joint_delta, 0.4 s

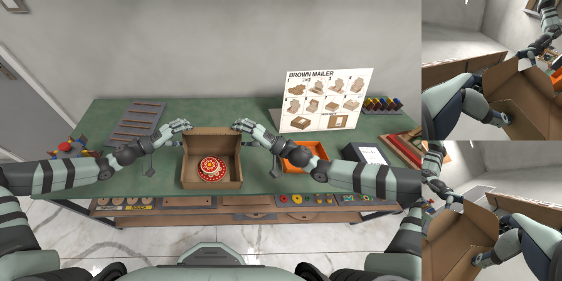R joints 94 62 48 114 -39 -13 -104, 495 -98 1022, 46 72 -52, 24 47 85, 69, tips 12 -2 104, 18 80 105, 3 80 105, -10 80 102. L joints 96 58 44 112 -42 -12 -103, 501 93 1015, 45 -72 -53, -23 48 -84, 70, tips 13 1 104, 18 -82 105, 3 -80 105, -11 -80 103. Torso joints 739. Base. Head 0 52. Camera 129 1 1465, 61 0 -79, 0 -100 0

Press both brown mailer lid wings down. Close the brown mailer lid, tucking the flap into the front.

R460501470504435427363499t501501500i500500500m500500500r500500500 L460500470508436431359498t500500500i500503500m500500500r500500500 B500500500 E500499
